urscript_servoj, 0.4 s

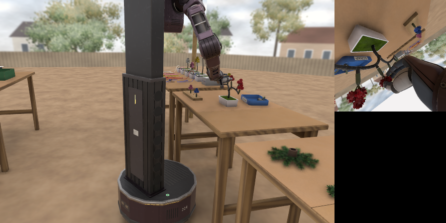R joints -25 43 -26 105 -97 -21 17, 376 -235 891, 95 -33 0, 30 85 -43, 14, tips 13 27 104, 17 53 105, 4 54 105, -11 49 102, -23 50 92. Torso joints 800. Base. Camera -895 -1064 1119, 65 71 -29, 74 -67 2
servoj([-0.4439, 0.7531, -0.4497, 1.8399, -1.6997, -0.3626, 0.3012])
rq_move(210)
set_thumb([0.013, 0.027, 0.104])
set_index([0.017, 0.053, 0.105])
set_middle([0.004, 0.054, 0.105])
set_ring([-0.011, 0.049, 0.102])
set_little([-0.023, 0.050, 0.092])
set_torso([0.800])
set_base([0.000, 0.000, 0.0000])

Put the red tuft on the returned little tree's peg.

servoj([-0.4427, 0.7537, -0.4519, 1.8382, -1.7036, -0.3644, 0.3071])
rq_move(173)
set_thumb([0.013, 0.019, 0.104])
set_index([0.017, 0.061, 0.105])
set_middle([0.004, 0.062, 0.105])
set_ring([-0.011, 0.057, 0.102])
set_little([-0.023, 0.059, 0.092])
